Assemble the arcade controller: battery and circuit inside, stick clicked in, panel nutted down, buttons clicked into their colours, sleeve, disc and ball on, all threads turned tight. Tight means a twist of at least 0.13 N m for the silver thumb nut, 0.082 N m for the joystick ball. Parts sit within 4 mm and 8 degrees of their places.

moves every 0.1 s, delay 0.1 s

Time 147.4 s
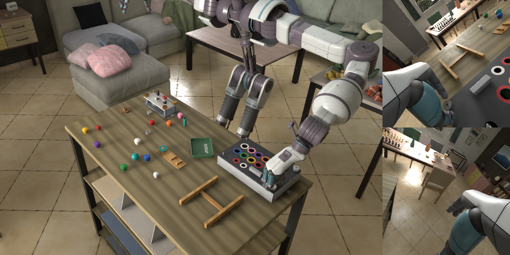C537 R424636715500600500403500477119t521486652i530630654m506630655e467631825 L575721455501600501582498558018t521469653i523415655m509446592e672636547

hold
L500500499500498500500
hold
hold
L500502499499501500500t500497500i500504500
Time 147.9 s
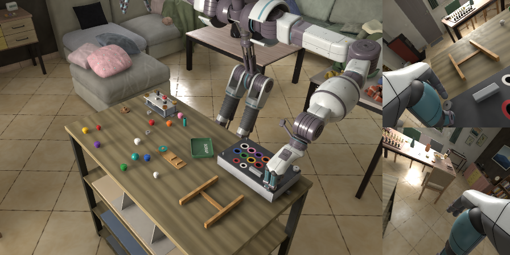C537 R424636715500600500403500477119t521486652i530630654m506630655e467631825 L574721455500600501574499567018t521469653i523415655m509446592e673636548

L500503499t500495500i501505500
L500503499t500495500i501506500
Lt500495500i501506500
L500500499500501500500t500495500i500505500
Lt500494498i500506498
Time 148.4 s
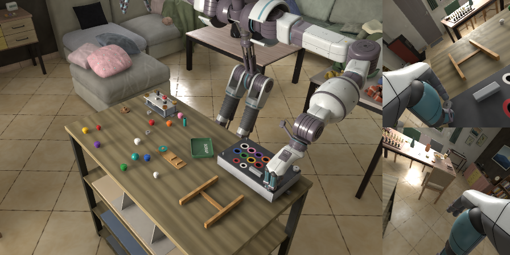C537 R424636715500600500403500477119t521486652i530630654m506630655e467631825 L574722455500600500575500566010t521464654i524421655m509446592e673636548

L501501500500502500500t502481494i503518494m500500497
L501501500500503500500t503469488i505529488m500501496
L500500500500506500500t504466487i506532486
L500500499500509500500i506533486m500500496
L500500499500513500500t503467487m500500496
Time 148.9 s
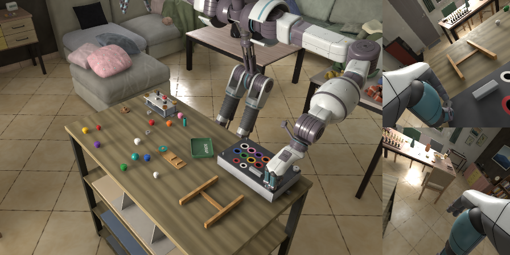C537 R424636715500600500403500477119t521486652i530630654m506630655e467631825 L575722455500600500579500561006t522461653i524423654m509446589e672636547

L500500500500515500500m500500496
L500500500500516500500m500500496
L499500500500517500500
L500500500500517500500m500500496
L500500500501516500500
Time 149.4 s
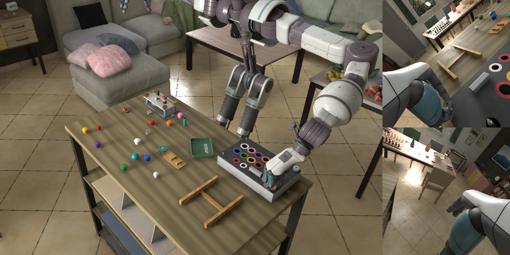C537 R424636715500600500403500477119t521486652i530630654m506630655e467631825 L575722455500600500592500538006t522461653i525424655m509446583e669637545

L500500500501516500500m500499497
L500500500500517500500
L500500500500517500500
L500500500500516500500e486500490
L500500499501516500500
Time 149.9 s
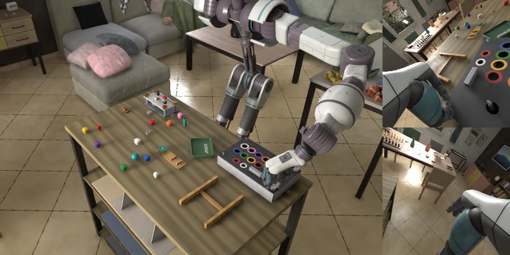C537 R424636715500600500403500477119t521486652i530630654m506630655e467631825 L575722455500600500599500511006t522461653i525423655m509445579e663639542

L500499499500516500500
L500500500500511500500
L500500500
hold
hold
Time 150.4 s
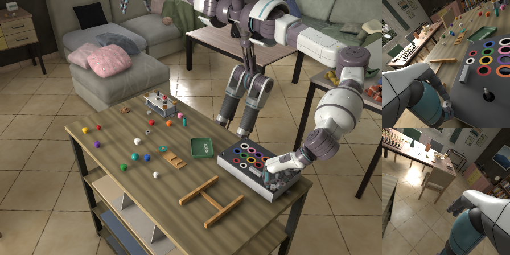C537 R424636715500600500403500477119t521486652i530630654m506630655e467631825 L575722455500600500600500493006t522461653i525423655m509445579e659639539

hold
Lt505468488m500499499
hold
L500501499
hold
L500501499500500499500
hold
